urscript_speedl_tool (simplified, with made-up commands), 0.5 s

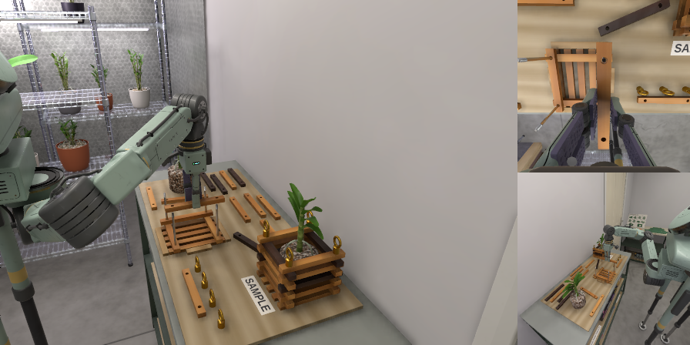R -161 470 866, 0 100 0, 39 0 -92, 17. Base. Camera 1454, 1 41 91, 100 -2 0

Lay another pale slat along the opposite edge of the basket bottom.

speedl(in_tool([-0.002, 0.000, 0.028, -0.02, 0.00, -0.02]), a=5)
rq_move(235)
set_base([0.000, 0.000, 0.000])
